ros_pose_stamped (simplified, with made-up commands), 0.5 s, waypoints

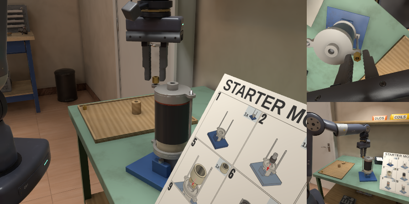R 526 -46 228, 0 0 -100, -99 14 0, 21. Camera 577 -656 394, -9 93 -35, 100 9 -1
pose: {position: {x: 0.5257, y: -0.0461, z: 0.2281}, orientation: {x: -0.655, y: 0.756, z: 0.001, w: 0.001}}
gripper: {position: 0.0212}

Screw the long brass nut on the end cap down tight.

pose: {position: {x: 0.5258, y: -0.0465, z: 0.2277}, orientation: {x: -0.905, y: 0.425, z: -0.001, w: 0.002}}
